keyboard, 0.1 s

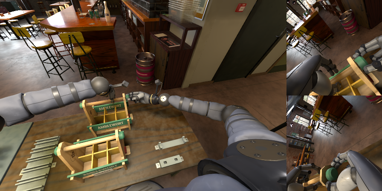R -92 481 451, -97 0 -24, -21 46 86, 43, tips 15 18 124, 24 76 126, 7 76 125, -10 40 66, -22 40 59. L -183 474 432, 0 100 0, 23 0 -97, 24, tips 15 -27 124, 24 -66 125, 6 -66 125, -10 -40 62, -22 -39 58. Base. Camera 721, 0 72 70, 100 0 0

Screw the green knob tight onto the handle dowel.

-
